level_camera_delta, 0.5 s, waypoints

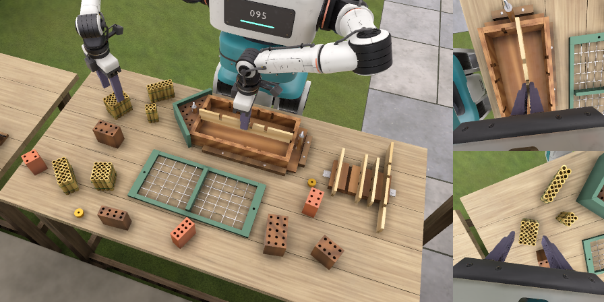R -373 925 860, 0 100 0, 69 0 -73, 74. L 64 944 737, 0 100 0, -32 0 -95, 7. Base. Camera 1029, 0 83 56, 100 -1 0

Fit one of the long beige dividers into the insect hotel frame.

R500500500 L501511500500500500493 B500500500
